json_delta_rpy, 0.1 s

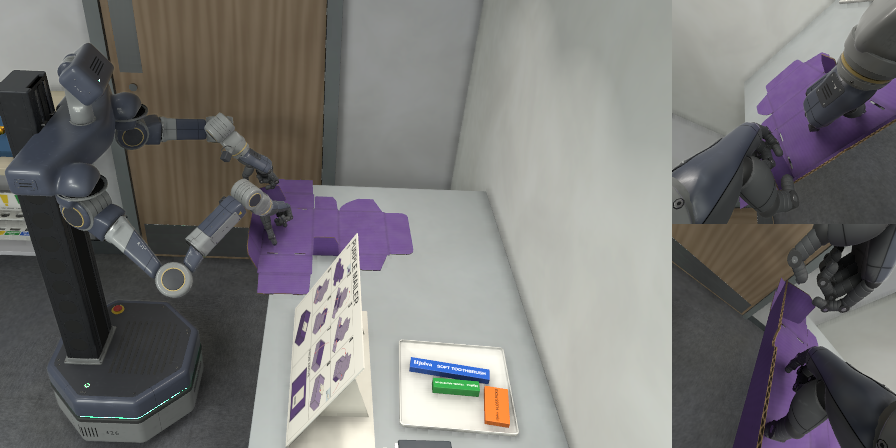R 567 -26 816, 28 -8 -96, 28 96 1, 53, tips 11 1 124, 13 93 125, 6 43 73, -10 41 65, -22 40 59. L 502 84 894, 0 0 -100, -100 -3 0, 16, tips 17 -25 107, 17 -69 108, 6 -44 74, -10 -40 66, -22 -40 59. Base. Camera 711 -1566 2001, 2 80 -60, 100 1 4

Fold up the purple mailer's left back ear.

{"right": {"grip": 0.59}, "left": {"position": {"x": 11.5, "y": 7.7, "z": 7.0}, "rotation": {"roll": 1.1, "pitch": -0.8, "yaw": -3.0}, "grip": 0.31}}
